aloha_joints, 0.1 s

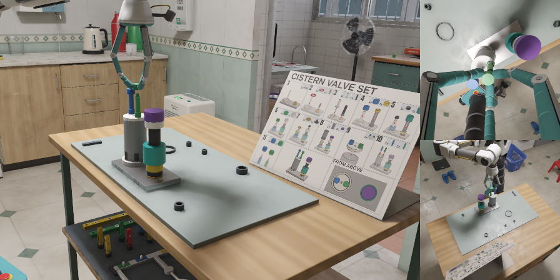R joints 66 104 -53 119 -79 98 3, 304 -452 1045, 0 0 -100, -97 -24 0, 15, tips 0 -17 199, 9 5 199, -13 7 199. Torso joints 350. Base. Camera -410 -1216 1240, 76 57 -31, 61 -80 3
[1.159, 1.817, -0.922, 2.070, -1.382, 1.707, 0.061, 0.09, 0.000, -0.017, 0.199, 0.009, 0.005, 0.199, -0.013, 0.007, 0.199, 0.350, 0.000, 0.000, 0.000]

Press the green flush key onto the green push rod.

[1.157, 1.828, -0.933, 2.072, -1.383, 1.695, 0.052, 0.00, 0.000, -0.006, 0.196, -0.004, -0.006, 0.193, 0.001, 0.000, 0.194, 0.350, 0.000, 0.000, 0.000]
